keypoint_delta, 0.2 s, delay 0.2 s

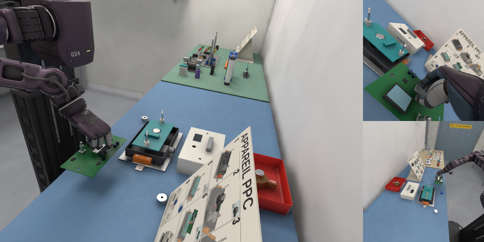R -179 396 487, 0 100 0, 97 0 -24, 11, tips 13 27 105, 19 51 105, 6 50 106, -8 34 50, -18 33 45. Base. Camera 1358, 6 50 86, 99 -11 0

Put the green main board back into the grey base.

R552469585510499498489499503t502519494i499492497m499490495r500500498l500501498 B500500500
